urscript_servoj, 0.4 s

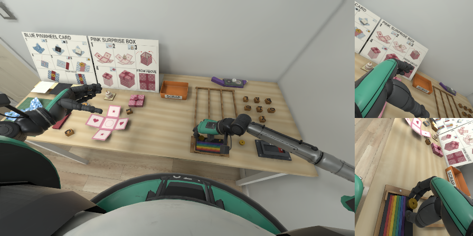R joints 32 52 -67 111 58 -43 -18, 351 -82 46, 1 -2 -100, 36 93 -1, 29, tips 16 25 124, 24 69 125, 6 69 125, -10 41 62, -22 41 55. L joints -32 14 43 130 91 -57 21, 350 321 285, 43 -84 -34, -90 -44 -4, 96, tips 15 12 123, 21 -106 124, 4 -106 125, -13 -107 122, -28 -104 102. Torso joints 373. Base. Camera 81 8 618, 55 7 -84, 12 -99 0
servoj([0.5648, 0.9000, -1.1781, 1.9323, 1.0209, -0.7451, -0.3114]) # right
rq_move(178) # right
set_thumb([0.016, 0.025, 0.124]) # right
set_index([0.024, 0.069, 0.125]) # right
set_middle([0.006, 0.069, 0.125]) # right
set_ring([-0.010, 0.041, 0.062]) # right
set_little([-0.022, 0.041, 0.055]) # right
servoj([-0.5574, 0.2356, 0.7490, 2.2730, 1.5825, -0.9882, 0.3594]) # left
rq_move(0) # left
set_thumb([0.015, 0.012, 0.123]) # left
set_index([0.021, -0.106, 0.124]) # left
set_middle([0.004, -0.106, 0.125]) # left
set_ring([-0.013, -0.107, 0.122]) # left
set_little([-0.028, -0.104, 0.102]) # left
set_torso([0.373])
set_base([0.000, 0.000, 0.0000])

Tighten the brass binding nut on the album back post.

servoj([0.8679, 0.7250, -1.3618, 1.5991, 1.6744, -1.1234, -1.4141]) # right
set_index([0.024, 0.068, 0.125]) # right
set_ring([-0.010, 0.040, 0.063]) # right
set_little([-0.021, 0.039, 0.057]) # right
servoj([-0.5576, 0.2365, 0.7507, 2.2744, 1.5834, -0.9891, 0.3611]) # left
set_base([0.000, 0.000, 0.0004])
